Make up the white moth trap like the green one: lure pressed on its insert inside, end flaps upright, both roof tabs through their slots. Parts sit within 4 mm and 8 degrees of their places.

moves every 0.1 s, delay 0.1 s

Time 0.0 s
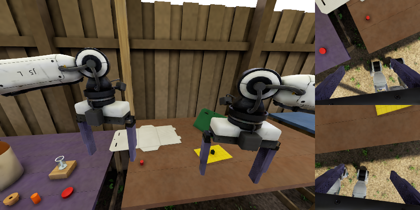C520 R551577304500600500598500483128e611520260 L464567314499600500598501483128e396513286 E510520

hold
B500500505
B501500517
B503500533
R499500501 B505500548
L498500500 B506500559
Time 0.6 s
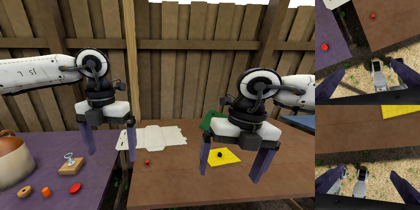C520 R551577304500600500598500483128e611520260 L464567314499600500598501483128e396513286 E510520

R499500500 B506500566
R499500500 B506501568
B505501566
B505500559
B504500549
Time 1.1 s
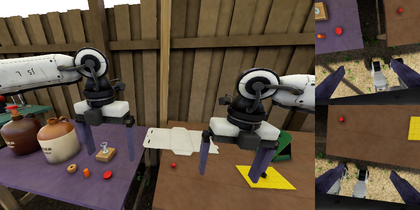C520 R551577304500600500598500483128e611520260 L464567314500600500598500483128e396513285 E510520

L501500500 B503500535
B502500519
R501500499 L501500500
R502500499 L502500500
hold
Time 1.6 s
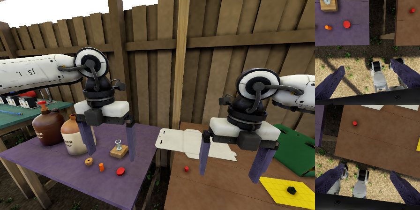C520 R551577304500600500598500482128e611520260 L464567314500600500598500483128e396513285 E510520

hold
hold
hold
R498505507500503500460
R495512515500507500460
R490521527500513500460
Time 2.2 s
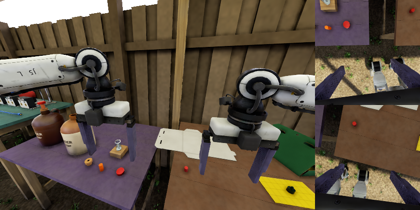C520 R550578306500600500598500479128e609521262 L464567314499600500598501483128e396513286 E510520

R486528536500517500500
R485532542500520500460
R485533543501521500460
R485533543501520500460
R485532543501521500460
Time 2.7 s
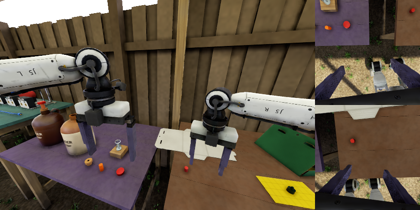C520 R543594326500600499585499448088e595528276 L464567314499600500598501483128e396513286 E510520

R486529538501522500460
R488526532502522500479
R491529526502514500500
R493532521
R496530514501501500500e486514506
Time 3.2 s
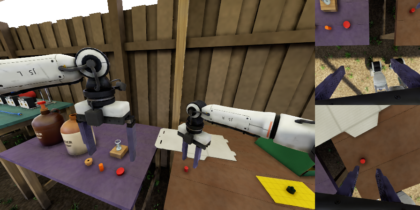C520 R537610344500600499564499423046e580538284 L464567314499600500598501483128e396513286 E510520

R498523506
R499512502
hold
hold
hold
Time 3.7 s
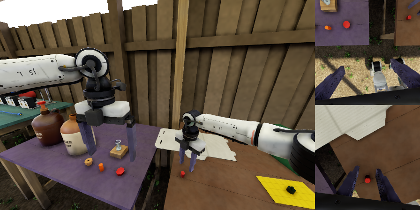C520 R536618346500600500564500423046e578540285 L464567314499600500598501483128e396513286 E510520

hold
R496499495
R491499490
R485498483
R481498477
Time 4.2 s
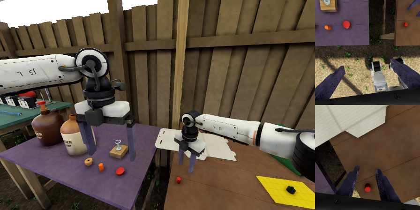C520 R534618344500600500564500423046e579539285 L464567314499600500598501483128e396513286 E510520

R484498480500500501500
R490499487
R495499494
hold
hold
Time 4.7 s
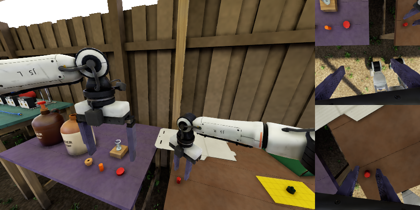C520 R527617336499600501564501423046e581538284 L464567314499600500598501483128e396513286 E510520

hold
R497501496
R495501493
R494500492500500499500
R495500492
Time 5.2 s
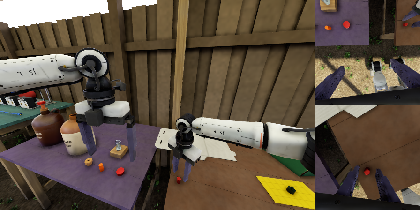C520 R526617334500600500564500423046e581537284 L464567314499600500598501483128e396513286 E510520

R496500494
hold
R500500500
hold
R500502500
R500507501
R499513502
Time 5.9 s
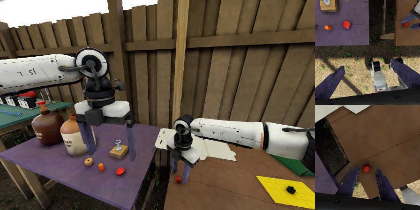C520 R525618332500600500564500423046e580538284 L464567314499600500598501483128e396513286 E510520

R499516501
R500515500
R500509500
hold
hold
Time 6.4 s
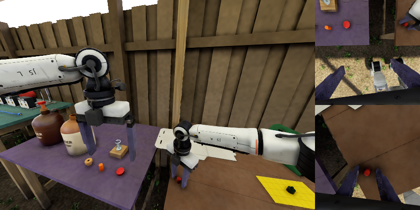C520 R524624333500600500564500423046e580541285 L464567314499600500598501483128e396513286 E510520

R500500500500500500460
R501500500500500500460
R501500500500500500460
R500500500500500500466
hold
hold
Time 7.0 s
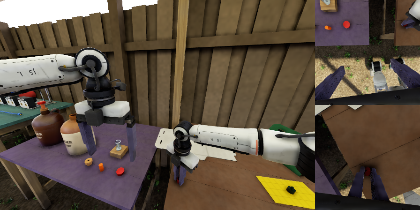C520 R524624333500600500564500423017e580541285 L464567314499600500598501483128e396513286 E510520

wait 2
R500492500
R501483500
R504470497
R508463492499501500500
R517469482499504500500
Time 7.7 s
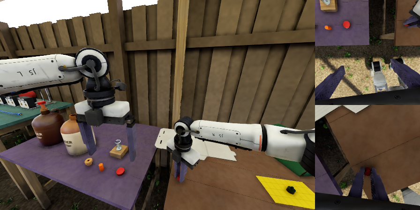C520 R526615332500600500564500423017e583535283 L464567314499600500598501483128e396513285 E510520

R525482474499508500500e531483484
R523493476499508500500
R515498484499505500500
R507501492
hold
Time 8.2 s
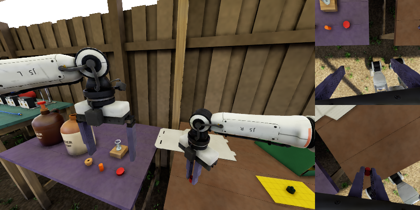C520 R535608322500600500555500417017e595530276 L464567314500600500598500483128e396513286 E510520

hold
hold
B500500497
B500500490
B500500479
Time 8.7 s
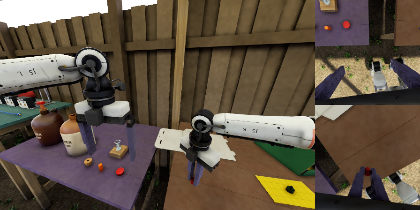C520 R536608321500600499555499417017e595530277 L464567314500600500598500483128e396513286 E510520

R501500500 L501500500 B500500468
B500500457
R501500500 L501500500 B500500448
R501500500 B500500440
L501500500 B500500433
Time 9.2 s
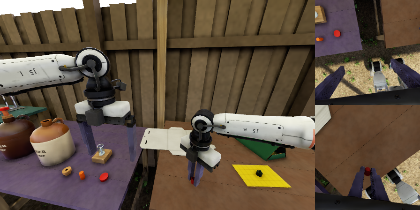C520 R536608321500600499555499417017e595530276 L464567314499600500598500483128e396513286 E510520

B500500428
R501500500500501500500 B500500424
B500500422
B500500422
B500500423
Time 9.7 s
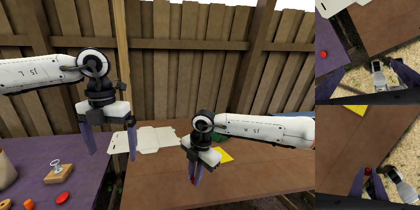C520 R536608321500600499555500416017e595530276 L465567314499600500598501483128e396513286 E510520

B500500426
B500500430
B500500436
B500500443
B500500452
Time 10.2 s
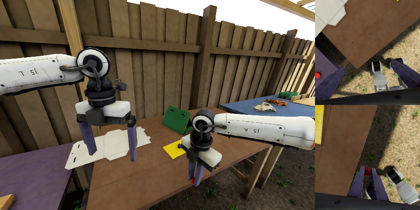C520 R536608321500600499555500416017e595530276 L464567314499600500598501483128e396513286 E510520

R499500500 B500500462
L499500500 B500500472
B500500483
R499500500500499500500 L498500500 B501500494
L499500500 B509500500
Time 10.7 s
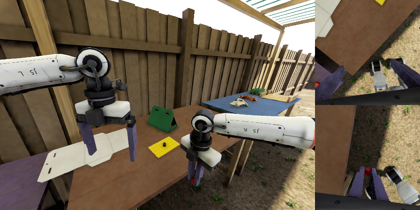C520 R536608321500600499555500417017e595530276 L464567314499600500598501483128e396513286 E510520

B523500501
B537500500
B549500499
B556500499
B558500500
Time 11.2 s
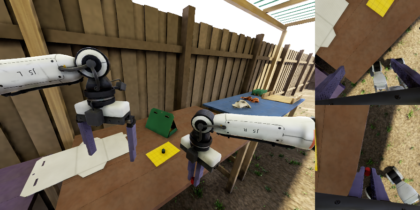C520 R536608321500600500555500417017e595530277 L464567314500600500598501483128e396513286 E510520

B556500500
B551500500
B541500500
B527500500
B512500500
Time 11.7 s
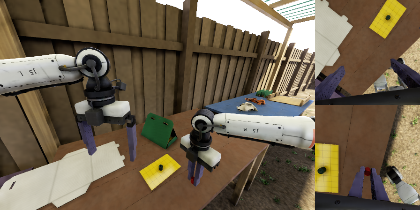C521 R536608321500600499555499417017e595530276 L464567314499600500598501483128e396513285 E510520

B501500506
B498500518
B499500533
R499500501 L498500501 B500500547
B501500559
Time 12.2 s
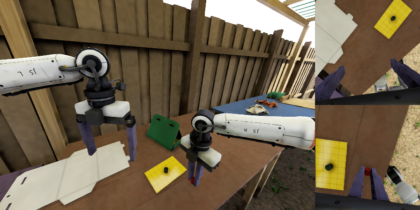C520 R535608321500600499555500417017e595530276 L464567314499600500598501483128e396513285 E510520

R498499500 L499500499 B501500566
B500500570
B500500571
B500500568
B500500561
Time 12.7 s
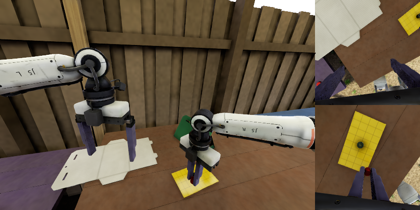C520 R535608322500600499555499417017e594530277 L464567314500600500598500483128e396513285 E510520

B500500552
B500500540
R501500500 B500500525
L501500500 B500500510
R502501500
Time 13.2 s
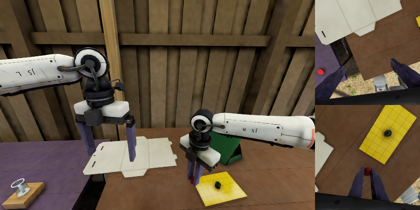C520 R535608322500600499555499417017e595530277 L464567314500600500598500483128e396513285 E510520

hold
hold
L500500500
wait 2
E500509
E498531
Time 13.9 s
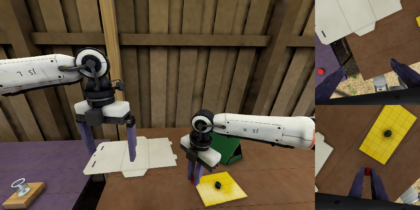C520 R536608322500600499555500417017e595530276 L464567314499600500598501483128e396513286 E510520

E497559
E496575
E496570
hold
hold
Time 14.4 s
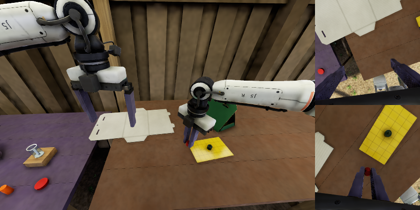C538 R534601324500600499557500418017e594523280 L463560314499600500599501484128e395506285 E509537

hold
hold
hold
hold
hold
R507500501500504500500 L500503508501499500500
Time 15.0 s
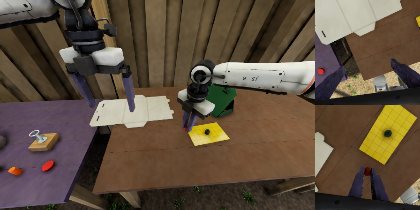C540 R534600324500600499557500418017e594522280 L462559315499600500599501485128e395505285 E509540

R516500503500510500500 L499508518503499500500
R528500506500518500500 L499514531506498500500
R538500508500525500500 L499518543508497500500
R544499509500529500500 L500520550509496500500e508507510
R544500509500529499500 L499521552509496500500e509506510
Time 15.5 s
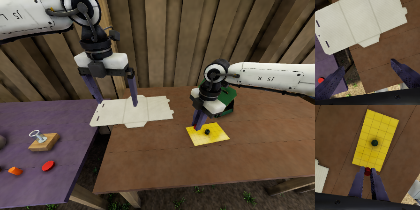C540 R550600327499600500524500403017e603522275 L462566333499599511599502490128e397508289 E509540

R536501507500526499500 L499522552510496500500e509508511
R526502506501522499500 L498522553510496500500e510509511
R518507504501513500500 L498521553510496499500
R514510503500505500500 L499521553510496499500
R508508501 L499521553511496500500
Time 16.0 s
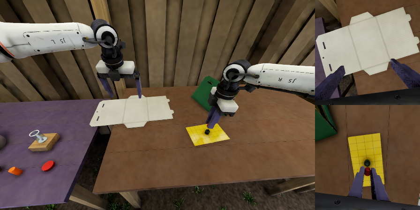C540 R564602330500600500491500400017e608524271 L461578361499596527600502498128e404514296 E509540

L499521552511496500500
L499521552510496500500
L498521553510496500500
L498521553510496500500
L499520552511495499500
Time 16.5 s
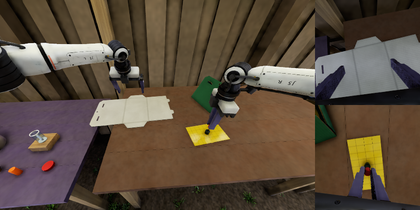C541 R564603330500600500491500400017e609524270 L460590389495590543600502505128e415523303 E509540

L499519551512495499500
L499520549512495500500
L499526541509497500500
L499531532505498500500
L499528519503499500500
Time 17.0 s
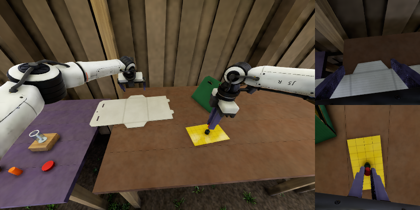C540 R564603330500600500491500400017e609524270 L459603413492583555599501513128e431536309 E509540

L501521507
L501511502
hold
hold
hold
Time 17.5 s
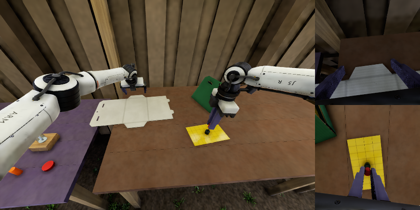C540 R564603330500600500492500400017e609524270 L460609415492582557599500513128e434540309 E509540

R500506500
R500513501
R500515501
R501514500
R501513500
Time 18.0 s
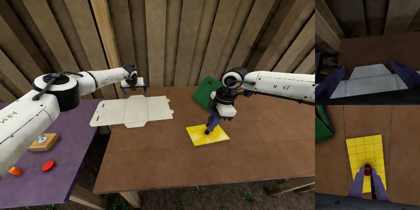C541 R564609330500600500492500400017e609527271 L460609415492582557599500513128e434540309 E509540

R500512500
R500511500
R500512500
hold
R500511499 L500502501
